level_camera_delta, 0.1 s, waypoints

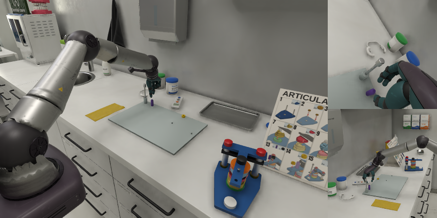R -74 460 1034, 0 100 0, 5 0 100, 28, tips 15 25 124, 24 68 126, 6 68 125, -10 40 66, -22 39 60. Base. Camera 549, 0 48 88, 100 1 0

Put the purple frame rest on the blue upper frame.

R501537501500500500500t500500500i500500501m501500500r500500501l500500501 B500500500
